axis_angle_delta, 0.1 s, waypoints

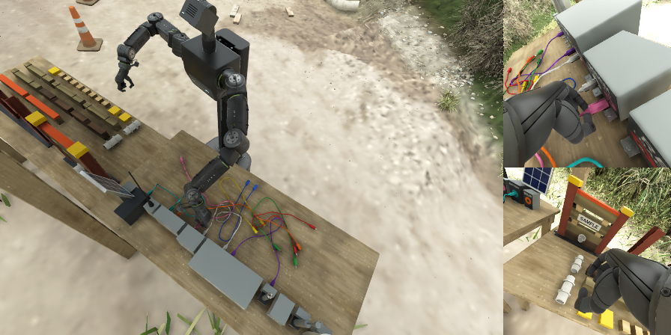R 386 -350 171, -2 26 -97, 100 8 0, 15, tips 14 20 91, 14 59 92, 6 37 62, -8 34 56, -18 33 50. L 588 509 34, 29 -9 -95, 19 -97 15, 0, tips 14 -32 88, 16 -44 91, 6 -37 55, -8 -34 49, -18 -33 44. Base. Camera 754 871 1182, -43 -31 -85, -69 72 9

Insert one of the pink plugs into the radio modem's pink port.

right position: 0.1 0.0 0.0; gripper: 1.5; thumb: 0.0 0.0 0.0; index: 0.0 0.0 -0.1; middle: 0.0 0.0 0.0; ring: 0.0 0.0 -0.1; little: 0.0 0.0 -0.1
left position: 0.9 0.0 0.2; rotation: 0.30 0.94 -0.13 0.3; thumb: 0.2 -1.3 -0.7; index: 0.3 1.5 -1.1; middle: 0.0 0.0 -0.1; ring: 0.0 -0.1 -0.2; little: 0.0 -0.1 -0.1
